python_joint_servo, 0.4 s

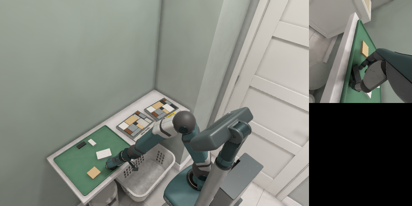R joints -39 19 129 -13 -40, 457 307 19, 42 -16 -89, 35 94 0, 25, tips 15 19 124, 15 74 126, 6 43 74. Torso joints 594. Base. Camera -173 604 1109, 55 -52 -65, -64 -76 7
arm.servo_j([-0.678, 0.339, 2.257, -0.230, -0.695])
arm.gripper.move(0.025)
arm.move_thumb(0.015, 0.019, 0.124)
arm.move_index(0.015, 0.074, 0.126)
arm.move_middle(0.006, 0.043, 0.074)
torso.move(0.594)
base.move(0.000, 0.000, 0.000)

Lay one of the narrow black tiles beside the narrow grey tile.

arm.gripper.move(0.008)
arm.move_thumb(0.015, 0.032, 0.124)
arm.move_index(0.015, 0.065, 0.125)
arm.move_middle(0.006, 0.044, 0.074)
